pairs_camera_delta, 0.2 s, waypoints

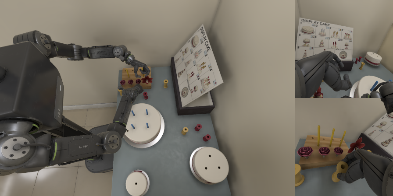R -84 -50 1006, -19 25 95, 63 -71 31, 14, tips 12 24 104, 21 51 106, 5 50 105, -8 34 49, -17 32 45. L -24 -122 848, 22 96 19, -98 22 3, 14, tips 14 -21 90, 14 -58 92, 6 -37 62, -8 -34 55, -18 -33 50. Base. Camera 953, -7 -46 -89

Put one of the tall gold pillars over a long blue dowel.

R: position x=-8 y=+15 z=-62 rotation rx=-0.5 ry=-2.6 rz=-4.8 grip=-14 thumb thumb_x=+2 thumb_y=+12 thumb_z=-3 index index_x=-2 index_y=-8 index_z=-2 middle middle_x=+0 middle_y=-4 middle_z=-2 ring ring_x=+0 ring_y=+0 ring_z=+0 little little_x=+1 little_y=+0 little_z=+0 | L: position x=+0 y=+0 z=-1 rotation rx=+0.1 ry=+0.0 rz=+0.0 grip=+1 thumb thumb_x=+0 thumb_y=+0 thumb_z=+0 index index_x=+0 index_y=+0 index_z=+0 middle middle_x=+0 middle_y=+0 middle_z=+0 ring ring_x=+0 ring_y=+0 ring_z=+0 little little_x=+0 little_y=+0 little_z=+0 | base forward=+0 left=+0 turn_left=+0.0
